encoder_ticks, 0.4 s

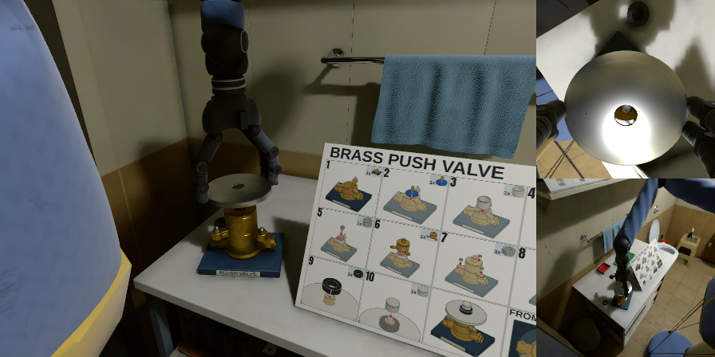R joints 103 12 -126 112 -55 1 -138, 626 23 980, 0 0 -100, 81 -59 0, 127, tips 0 -76 177, 15 74 179, -15 74 179. Torso joints 872. Camera 69 -281 1276, 84 36 -42, 37 -93 -4
3225,2187,616,3324,1421,2054,477,127,0,-76,177,15,74,179,-15,74,179,872

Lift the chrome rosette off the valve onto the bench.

3226,2189,619,3316,1419,2061,481,112,0,-61,179,15,63,180,-15,64,180,872
